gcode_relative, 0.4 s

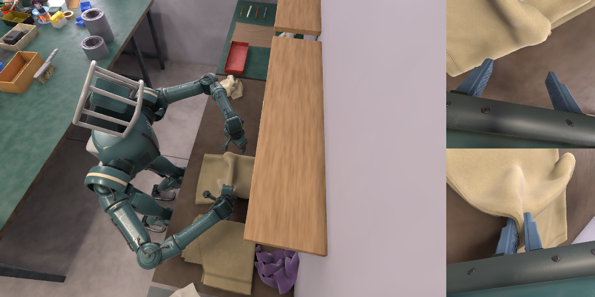R 505 -84 860, 0 67 -74, -1 74 67, 11. L 505 137 916, 9 16 -98, -80 60 3, 80. Base. Camera 562 -510 1929, -10 52 -85, 98 19 0

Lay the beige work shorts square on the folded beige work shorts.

T1 G91 G1 X0.0 Y0.0 Z0.0 A0.0 B0.0 C0.0 S6.0
T2 G91 G1 X-0.4 Y-11.5 Z0.9 A3.0 B-3.7 C14.8 S79.9
